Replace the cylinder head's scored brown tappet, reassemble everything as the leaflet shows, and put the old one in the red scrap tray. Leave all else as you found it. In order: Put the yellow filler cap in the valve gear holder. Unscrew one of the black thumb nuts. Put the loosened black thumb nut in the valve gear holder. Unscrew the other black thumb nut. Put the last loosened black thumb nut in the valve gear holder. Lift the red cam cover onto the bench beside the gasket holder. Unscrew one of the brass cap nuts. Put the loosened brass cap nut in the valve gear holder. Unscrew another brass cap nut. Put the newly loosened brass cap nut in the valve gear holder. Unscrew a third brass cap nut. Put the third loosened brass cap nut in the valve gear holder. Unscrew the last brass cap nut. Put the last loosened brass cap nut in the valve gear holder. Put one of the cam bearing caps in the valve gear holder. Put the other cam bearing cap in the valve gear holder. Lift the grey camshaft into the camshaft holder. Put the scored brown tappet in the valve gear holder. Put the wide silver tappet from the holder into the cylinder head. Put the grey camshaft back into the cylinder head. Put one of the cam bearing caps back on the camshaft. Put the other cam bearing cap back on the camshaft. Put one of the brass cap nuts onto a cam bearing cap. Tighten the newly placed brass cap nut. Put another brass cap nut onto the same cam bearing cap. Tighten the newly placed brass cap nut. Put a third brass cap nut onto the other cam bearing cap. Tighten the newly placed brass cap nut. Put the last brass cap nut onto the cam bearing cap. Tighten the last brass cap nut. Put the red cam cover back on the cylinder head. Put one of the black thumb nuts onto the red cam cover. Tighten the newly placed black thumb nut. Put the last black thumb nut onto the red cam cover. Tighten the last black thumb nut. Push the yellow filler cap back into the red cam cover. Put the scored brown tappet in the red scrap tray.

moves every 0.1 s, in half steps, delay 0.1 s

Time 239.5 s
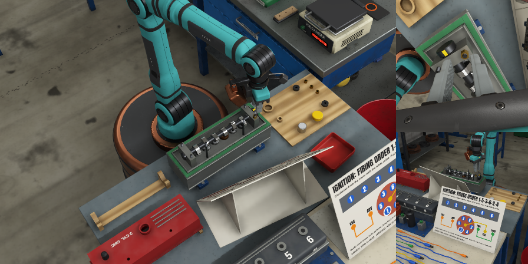C554 R522838512501600500521500402025

R492520497500524502500
R496514499500514500500
hold
hold
hold
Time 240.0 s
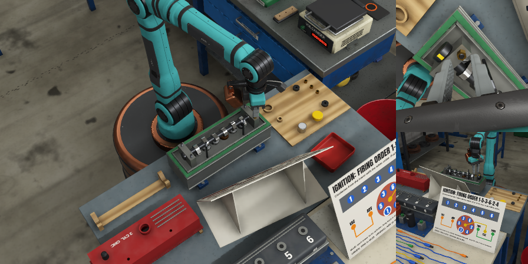C554 R521841511500600500507500400025

hold
hold
R500498502
hold
hold
R500498502
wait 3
R498510502
R498520502500498500500
R498530502
R498530502
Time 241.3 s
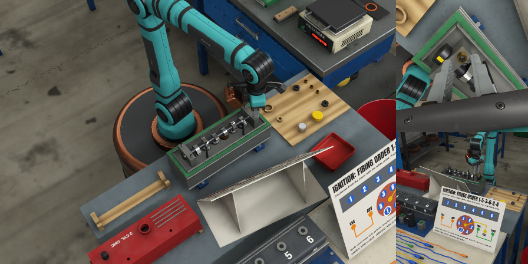C554 R521845511500600500508500400025

R498524502
R498514502
hold
hold
hold
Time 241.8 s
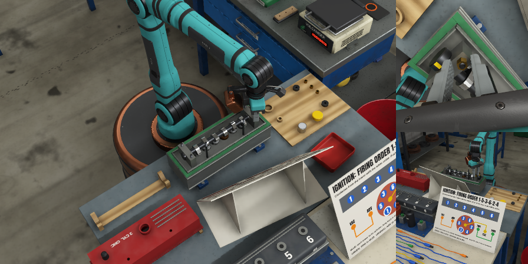C554 R521848511500600500508500400025

R500498502500500500475
hold
hold
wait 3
R498498502500456500500
R498498502500410500500
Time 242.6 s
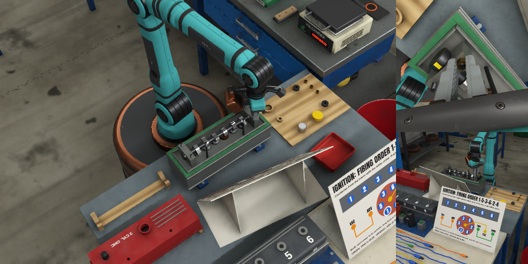C554 R521848511500600500508500400012

R498498502500378500500
R499498502500372500500
R499498502500372500500
R499498501500372500500
R498498501500372500500
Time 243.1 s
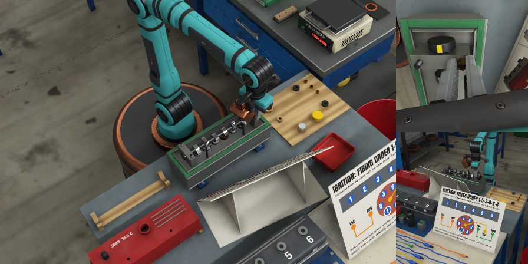C554 R521848511500600500580500440012

R499498503500372500500
R499498502500372500500
R498496502500372500500
R498496502500372500500
R499496502501372498500
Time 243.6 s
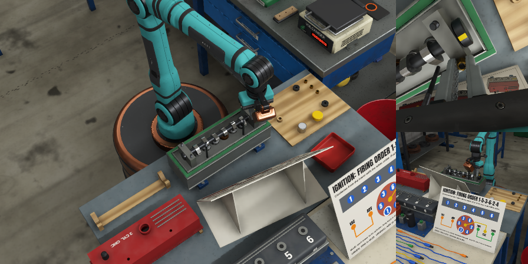C554 R521848511500600500593501536012

R499496502501372498500
R499496501500372500500
R498496501500372500500
R499496503500372500500
R498496502500374500500
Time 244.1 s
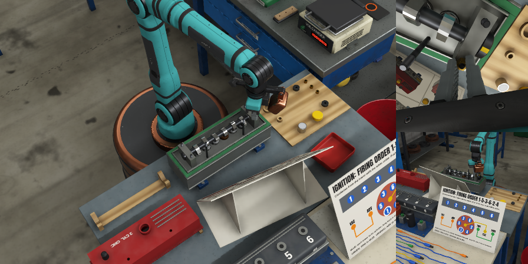C554 R521848511500600500508500600012

R498496502500374500500
R498496502502372500500
R499496502502372501500
R499496502500372500500
R499496501500372500500
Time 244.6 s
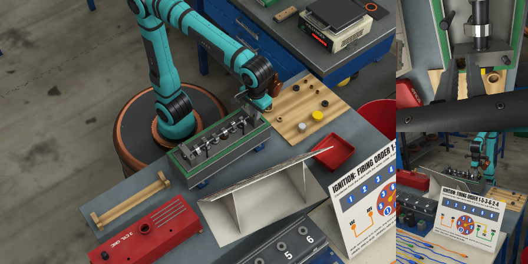C554 R521848511500600500426500568012

R498496501500372500500
R499494503500380500500
R498496502500418500500
R498496502500460502500
hold
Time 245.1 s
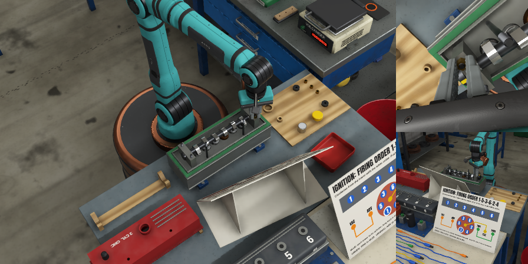C554 R521848511500600500402500482012

hold
R500496502500500500500
R500496502500500500514
R500496502500500500511
R498498501500508500500
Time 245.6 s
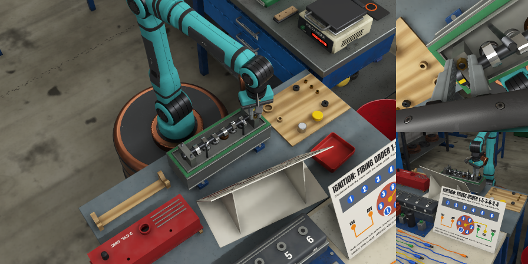C554 R521848511500600500403500477025

R498500501500544500500
R498500502500586500500
R500500502500616500500
R500498502500626500500
R498498500500628500500
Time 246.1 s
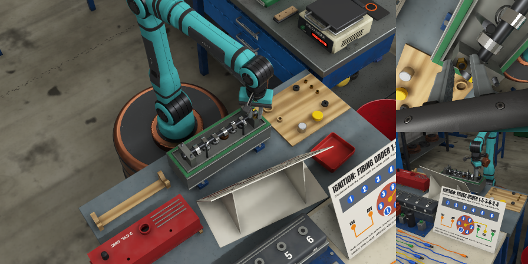C554 R521848511500600500405500530023

R498498501500626500500
R498498501499626498500
R499498501499626499500
R499498502498628499500
R497498501500628500500
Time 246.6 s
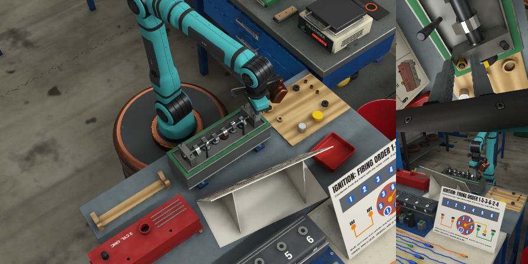C554 R521848511500600500484500599023

R498498502500628500500
R498498502500626500500
R499498502500626500500
R499498503500626500500
R498498501498626501500
